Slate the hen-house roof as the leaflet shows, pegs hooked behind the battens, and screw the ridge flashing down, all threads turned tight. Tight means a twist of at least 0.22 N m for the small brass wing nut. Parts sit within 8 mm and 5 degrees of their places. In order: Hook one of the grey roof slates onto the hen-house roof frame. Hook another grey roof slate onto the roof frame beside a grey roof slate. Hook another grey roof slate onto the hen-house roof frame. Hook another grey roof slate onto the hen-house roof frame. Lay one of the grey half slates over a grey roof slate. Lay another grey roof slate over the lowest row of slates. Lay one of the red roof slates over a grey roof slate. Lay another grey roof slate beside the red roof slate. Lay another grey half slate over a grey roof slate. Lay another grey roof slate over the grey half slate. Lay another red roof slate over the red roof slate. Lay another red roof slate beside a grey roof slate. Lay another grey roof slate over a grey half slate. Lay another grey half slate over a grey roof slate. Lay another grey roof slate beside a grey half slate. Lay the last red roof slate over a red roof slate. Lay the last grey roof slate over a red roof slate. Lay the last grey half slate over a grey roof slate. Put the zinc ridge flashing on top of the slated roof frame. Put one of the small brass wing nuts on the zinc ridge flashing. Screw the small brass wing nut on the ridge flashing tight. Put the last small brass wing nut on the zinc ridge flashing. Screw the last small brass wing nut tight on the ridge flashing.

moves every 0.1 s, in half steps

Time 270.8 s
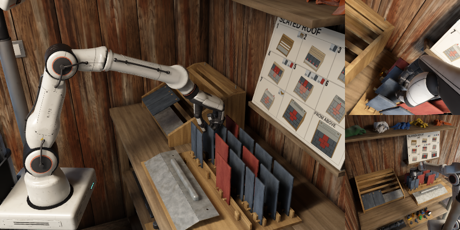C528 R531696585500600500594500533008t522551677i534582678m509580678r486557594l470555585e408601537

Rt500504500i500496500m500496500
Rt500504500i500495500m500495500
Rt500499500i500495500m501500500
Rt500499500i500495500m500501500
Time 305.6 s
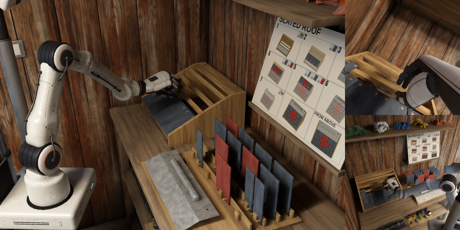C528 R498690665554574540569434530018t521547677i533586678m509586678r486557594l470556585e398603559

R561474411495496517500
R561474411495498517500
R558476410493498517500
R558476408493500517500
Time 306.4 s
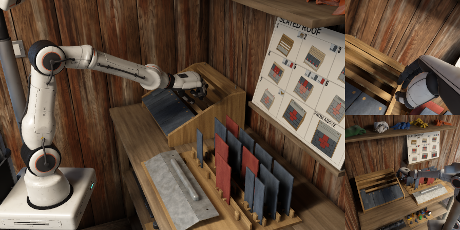C528 R522681626530590531583459537018t521547677i533586678m509586678r486557594l470556585e397598539

R554484410486504516500
R558488408484506517500
R558490406484508517500
R556494406481508517500
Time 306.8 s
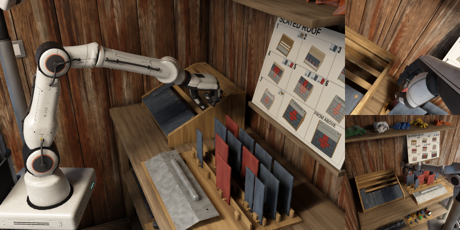C528 R534679606518596520590475537018t521547677i533586678m509586678r486557594l470556585e402599537

R554498408479510520500
R548506419477510522500
R538514435477508522500
R522526462482506515500
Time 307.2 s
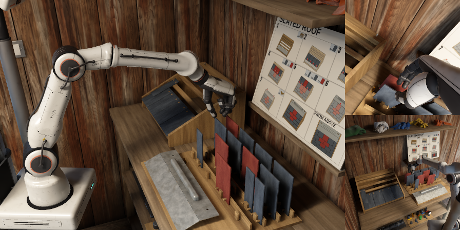C528 R543682589503600504594496534018t521547677i533586678m509586678r486557594l470556585e414603538

R506536489489504508500
R498524502494502503500
R496508503
hold
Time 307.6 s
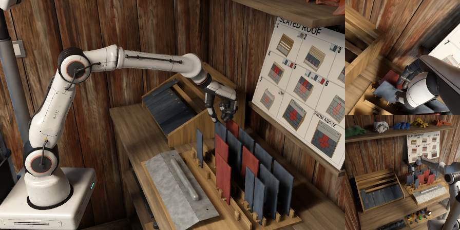C528 R544687589500600500595500532018t521547677i533586678m509586678r486557594l470556585e417605540

hold
hold
R498498498
R498506498
R500524500
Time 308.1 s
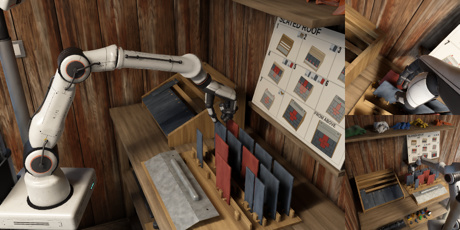C528 R544687589500600500595500532018t521547677i533586678m509586678r486557594l470556585e417605540

R500538502
R498540500
R498528500
R498512498
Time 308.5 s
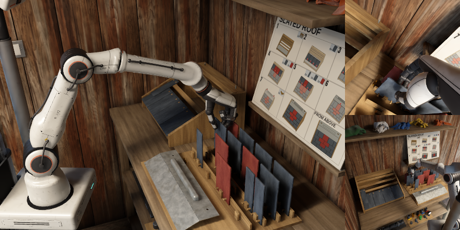C528 R544695589500600500595500532018t521547677i533586678m509586678r486557594l470556585e419607541

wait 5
R498496498
hold
hold
hold
Rt500505500i500495500m500495500
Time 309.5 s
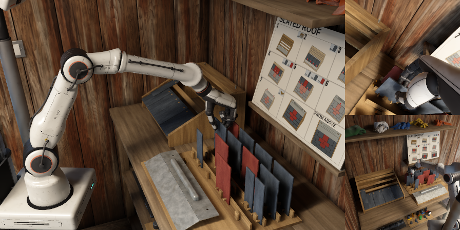C528 R544695589500600500595500532018t521547677i533586678m509586678r486557594l470556585e419606541

hold
Rt500505500i500495500m500495500
Rt500504500i500495500m500494500
Rt500504500i500495500m500494500
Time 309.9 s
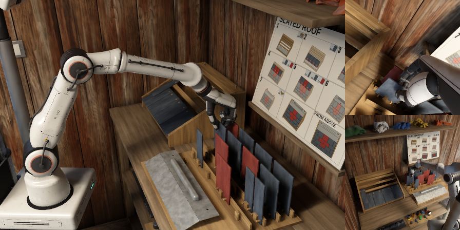C528 R544695589500600500595500532006t522553677i533580678m509580678r486557594l470556585e419606541

Rt500504500i500495500m500494500
Rt500503499i500498499m500497499
Rt501514495i499494497m499494496r500501497l500500498
Rt502524491i498490496m499490494r500500496l501500496
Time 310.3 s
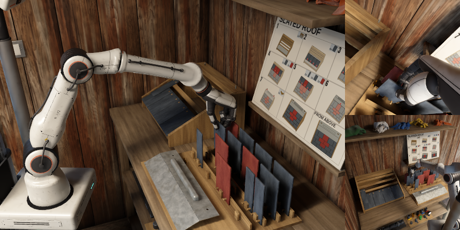C528 R544695589500600500595500532002t522553677i534577678m509577678r486557593l470556584e419606541

Rt503528489i497488495m499487493r500500496
R498482498r500500496l501501496
R498454498i497488495r500500496l501501496
R496420499501500496500r500500496
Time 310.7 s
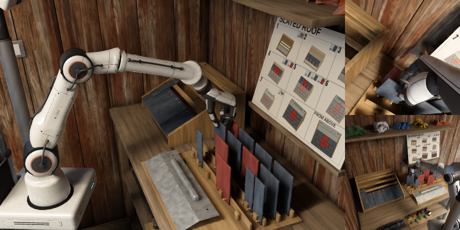C528 R544692589500600500595500532000t522555676i533576678m510577678r486557587l470557579e418606540

R493400497505498491500r499501496l500501497
R486392500508496487500r499501496l500501497
R471396509513494480500
R455404521516492475500r500501497l500501497
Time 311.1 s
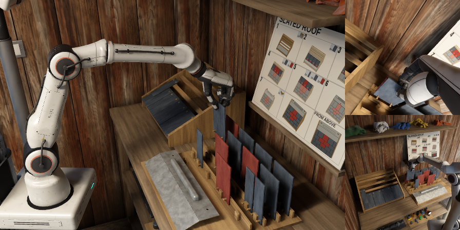C528 R542670591511599507593487535000t522555676i534577678m510577678r486558583l470558575e408601537

R446412531516492475500
R440424542518490475500
R436438555518490475500m498486493r499502498l500501499
R438454567518490475500
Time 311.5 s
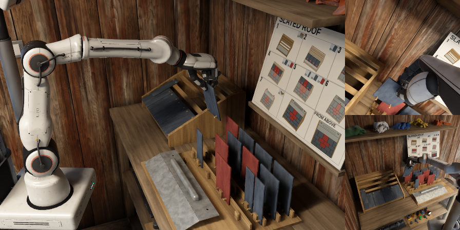C528 R530653601530593520586465538000t522555676i534577678m509577678r486559581l469559573e390596532

R439466577518490475500
R442480582519490477500
R447492587519492477500
R452498591517494477500
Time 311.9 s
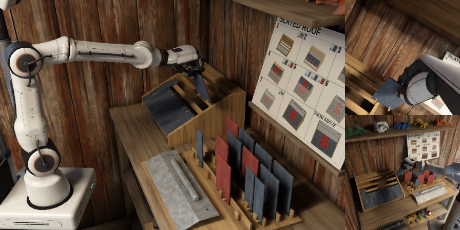C528 R519648620545582534574444537000t522556676i534577678m509577678r485560580l469560572e381595529

R455500586513496480500
R455502586511498482500
R453506589513498482500
R452508593513498478500
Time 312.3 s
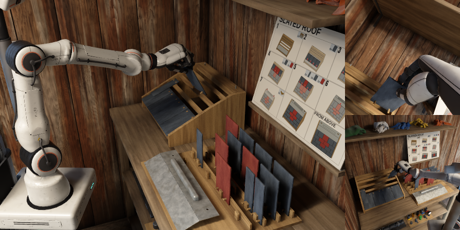C528 R511650640556572541564431534000t522556676i534577678m509577678r485560580l469560572e383595531

R452512595511500478500
R452516593511502478500
R452522593511504478500
R452526591509506480500
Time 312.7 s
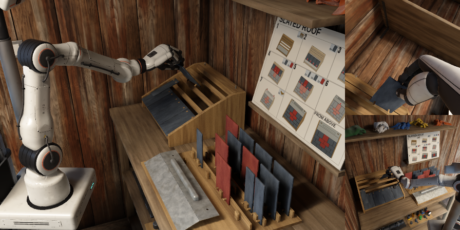C528 R501653661568558544552419527000t522556676i534577678m509577678r485560580l469560572e389597543

R451532589507508481500
R449536587507508479500
R445536586509510478500
R442534582509510478500
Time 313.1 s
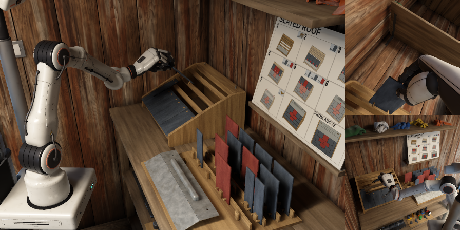C528 R490661681579545542541411519000t522556676i534577678m509577679r485560580l469560572e394605564

R437536577508510476500
R435538573508510476500
R443542564510512474500
R456548552510514474500t503524491i497486495m499485492r500502499
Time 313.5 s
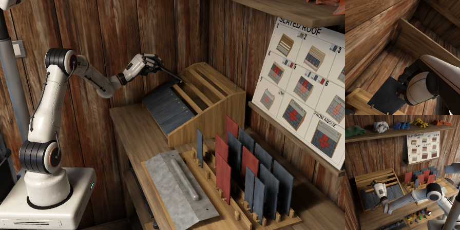C528 R477669697589528536526404511000t522556676i534578678m509577679r485560580l469560572e393619586

R484552529507510481500
R508546511504504489500
R514524500
hold
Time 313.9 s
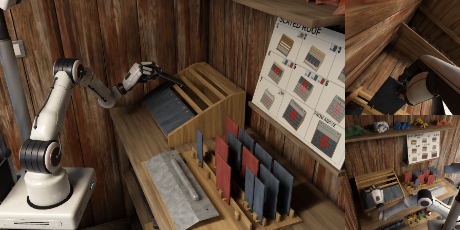C528 R477678702593519533518402507000t522556676i534578679m510577679r486561579l469560572e395631596

hold
hold
hold
hold
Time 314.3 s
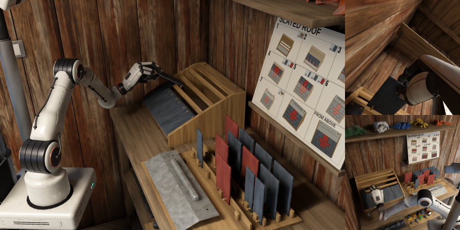C528 R477678702592520533518402507000t522556676i534578679m510577679r486561579l469560572e395631596

hold
R502498498
hold
R502496498502500498500
hold
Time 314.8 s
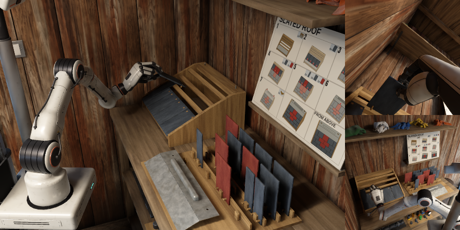C528 R477678702592519533518402507000t522556676i534578679m510577679r486561579l469560572e395631596

hold
R510508498500498498500
R518518499
R518522499
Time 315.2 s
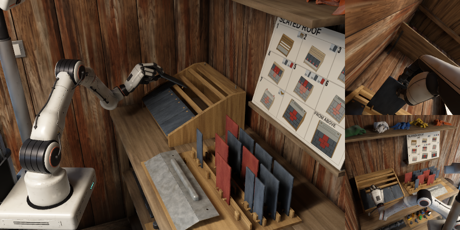C528 R479680702592519534518402507000t522556676i534578679m510577679r486561579l469560572e396633597

R508518501500498498500i496485493m498484491
R502516500500496500500
R498514498500494500500
R498514498500494498500
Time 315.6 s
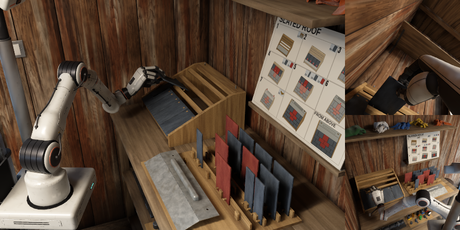C528 R480685702591519536518402508000t522556676i533578678m510577679r486561579l469560572e398635598

R498516498502494500500
R489520496500494502500
R480524491497496507500
R476532490495498509500
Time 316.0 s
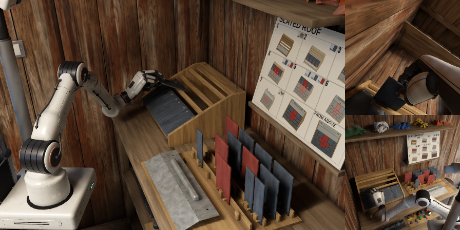C528 R478690702589522539520402510000t522556676i533577678m510577678r486561579l469560572e397635598

R476540492496500511500
R481544493496502513500
R487540496496504513500i498487495m498486493
R491524495
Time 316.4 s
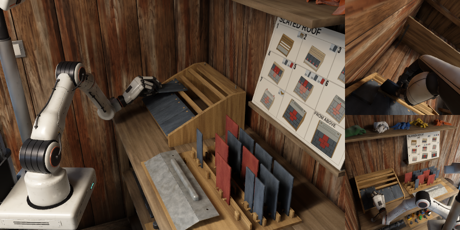C528 R474700701588531537528405512001t521553677i533575677m509575677r486561579l469560572e395636599

Ri498489496m498488494
hold
hold
R504510501496504511500t502514495i499495498m500494497
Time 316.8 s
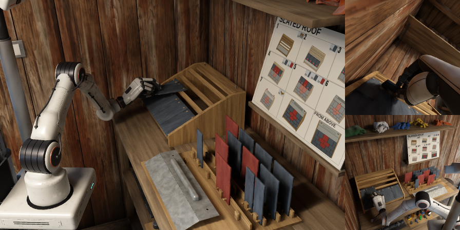C528 R474701701588531537529405513001t521553677i533575677m508575677r486561579l469560572e395636600

R507520503493506517500t501500500i501500500m501500500
R504524501494506513500t500500499i500501500m500501500
R502528498497504509500t500502499i500503500m500502500
R493524495t500503499i500503500m500502500
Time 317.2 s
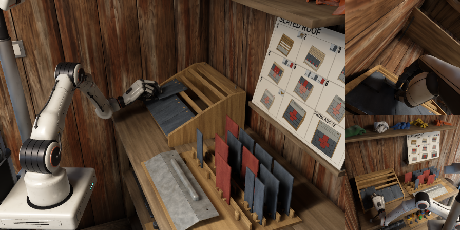C528 R474707701586540532537408514010t521546678i533576677m508578677r486561579l469560572e394637600

R482518491t500503499i500503500m500502500
R474518488t500498499i500507500m500506500r500498505l501497503
R468516487i500508500m500506500l500498504
R457502485t500495500i500507501m500505500r500497510l501497508
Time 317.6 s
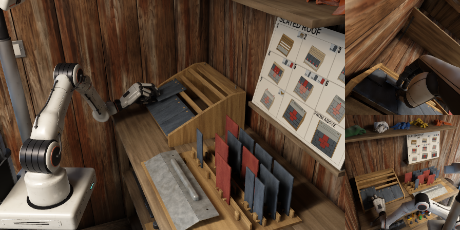C528 R469710699586540532537408514013t522550676i534585677m509585678r486559583l469557575e391638601

R456486479499500504500t500494501i500502501m500502500r500499506l501499505
R486474462496496511500t500498500m500499500r500500505
R521468442495494517500t500501500i500498500r500500503l501500502
R549468425495494521500r500500503l500500502
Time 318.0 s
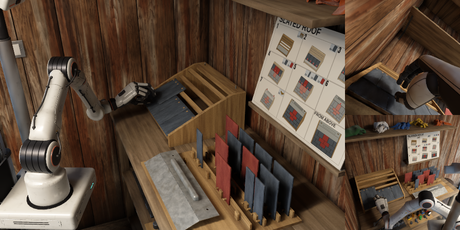C528 R466707691582547533543412517020t521545676i534587678m509586678r486558590l469556581e390627594

R560472417495496519500r500500503l500500502
R563472413495498517500r500499502l500500503
R559472412496498515500l501500502
R556470408498498514500r500499501l501500502
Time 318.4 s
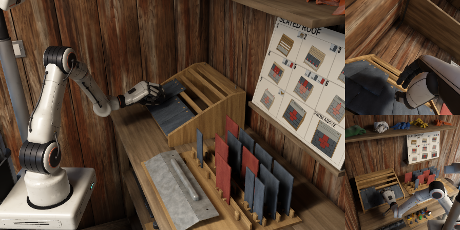C528 R479702673574558534554419522018t521546676i534586678m509586678r486558593l469556584e394612576

R554470408496498515500
R550468409496500515500
R548466405496500515500
R545466404494500515500
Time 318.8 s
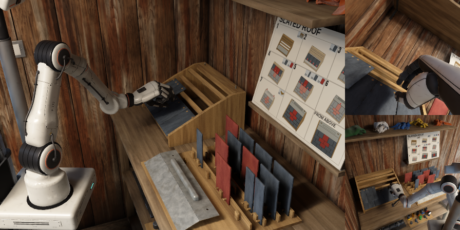C528 R489696653566567534563426525018t521546676i534586678m509586678r486557594l470556585e394602557

R543466404494500515500
R540466407494500515500
R539464405494502513500
R539464405494504513500
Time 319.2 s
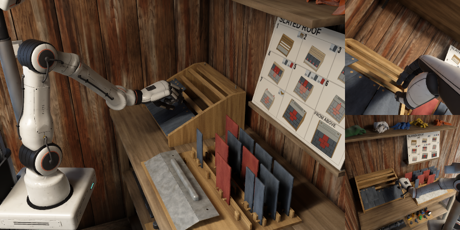C528 R498690632558576531571435528018t521546676i534586678m509586678r486557594l470556585e388596538

R539464403494504513500
R535464405494506511500
R537464405494506511500
R538466407494506511500
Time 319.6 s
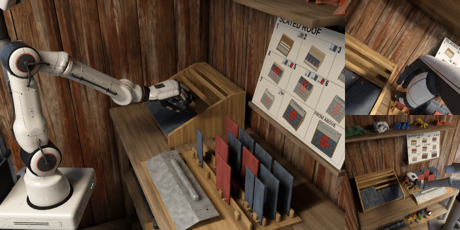C528 R506682610551582526577443528018t521546676i534586678m509586678r486557594l470556585e379595527

R537468403492506513500
R537472401492506513500
R539476401492504513500
R539484401490504514500
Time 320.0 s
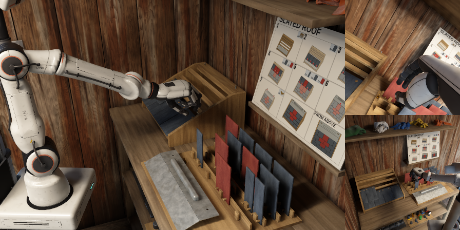C528 R514677589542589520584454528018t521546676i534586678m509586678r486557594l470556585e373595525

R540490398490504516500
R544498394491504518500
R544500394490504516500
R542502396490504516500
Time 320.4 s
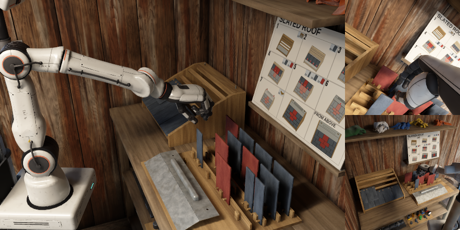C528 R522675567530594513590467529018t521546676i534586678m509586678r486557594l470556585e378595527

R541502400490504516500
R542504398490502516500
R541504402490502514500
R539504401490502514500
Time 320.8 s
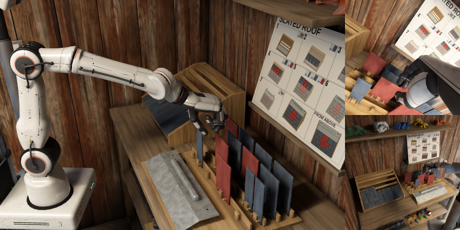C528 R531676545518598507593480530018t521546676i534586678m509586678r486557594l470556585e389596526

R537508403490500516500
R535516403491498518500
R530526412493498517500
R517538445494498515500
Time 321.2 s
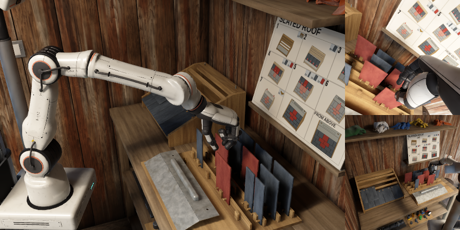C528 R538680523505600502595495532018t521546676i534586678m509586678r486557594l470556585e405599522

R505542481496498511500
R500526500
hold
R496498501
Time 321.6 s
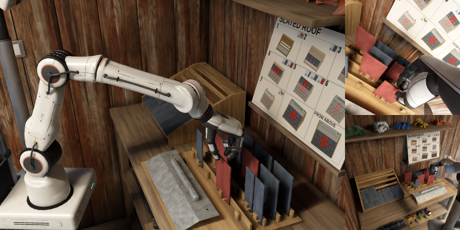C528 R539686521499600500595500533018t521546676i534586678m509586678r486557594l470556585e409601521

hold
R498502500
R500516500
R500534502
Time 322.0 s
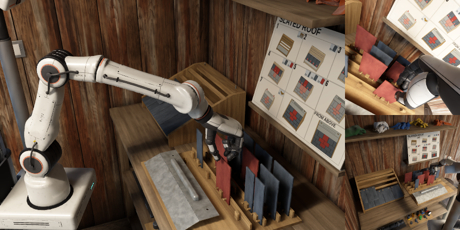C528 R539688521500600500595500533018t521546676i534586678m509586678r486557594l470556585e410601521

R500540502
R502534500
R500518500
hold
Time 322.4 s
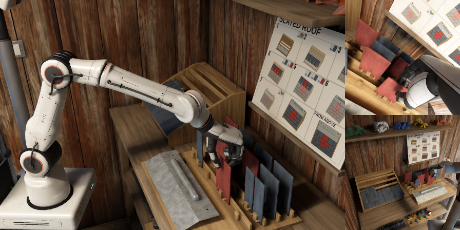C528 R539696521500600500595501533018t521546676i534586678m509586678r486557594l470556585e412602521

hold
hold
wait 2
R496498501
hold
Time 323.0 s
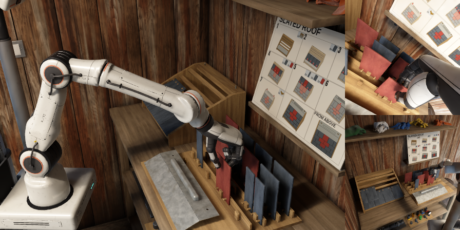C528 R539695522500600500595500533018t521546676i534586678m509586678r486557594l470556585e412602521

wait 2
Rt500504500i500494500m500495500
hold
Rt500504500i500494500m500495500
Rt500504500i500494500m500495500
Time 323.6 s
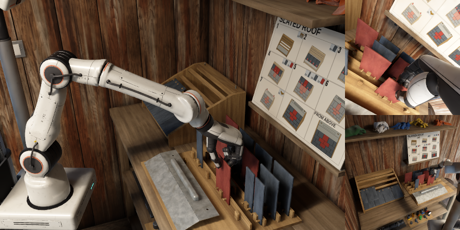C528 R539695522500600500595500533009t522550676i534580678m509581678r486557594l470556585e412602521

Rt500504500i500494500m500495500
Rt500504500i500494499m500495500
Rt499500500i500498499m500498500
Rt501510497i498494498m500497498r500500498l500500498
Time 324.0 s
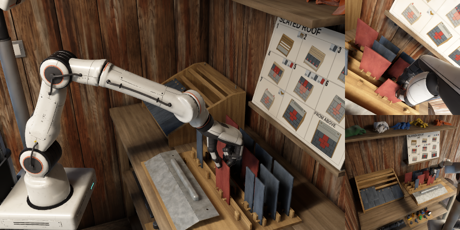C528 R539695522500600500595500532003t521551677i534576678m509577678r486557594l470556585e412602521

Rt502521492i497490496m500493495r500500496l501500496
Rt503528489i496486495m499489494r500500496
R498482498i497486494r500500496l501501496
R498452498m499488494r500500496l501501496
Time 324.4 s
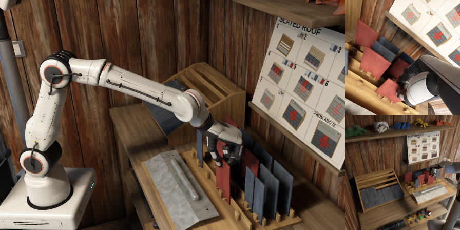C528 R539693522500600500595500532000t521554676i534575678m509576677r486557589l470556580e411602521

R496420501499502496500r500500496
R492400501500502490500r500501496l500501497
R483396509501504484500r500501496l500501497
R471400519502508475500
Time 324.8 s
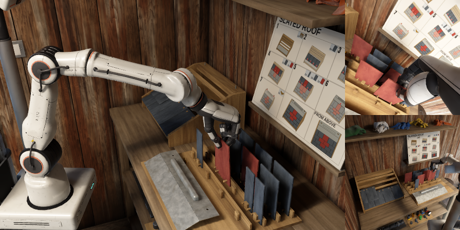C528 R538673523510600500595490529000t522554676i534575678m509576677r486558584l470558575e402599523

R459410533501508471500r499501497l500501497
R448418545503506471500
R444428556506506473500r499502498l500501498
R441438560508504474500
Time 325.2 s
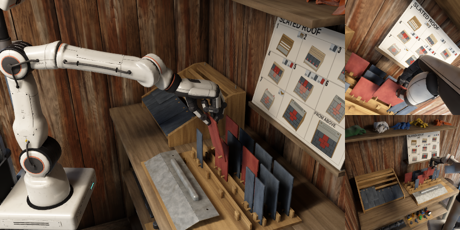C528 R528656534532595502592468524000t522554676i535575678m509576677r486559581l469559573e379595526

R438448569508502474500
R441458576510500476500r500502498
R445470584512496476500
R451482587513496478500
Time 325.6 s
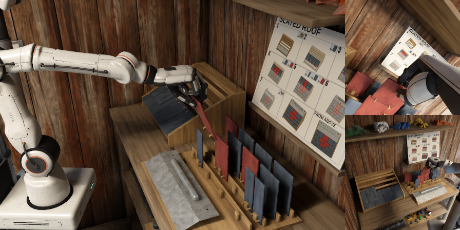C528 R516647552550586509584449521000t522555676i535575678m509577678r486561579l469559572e357597525

R458492592513494480500
R463498597513492480500
R467506598511494482500
R470510600512492484500
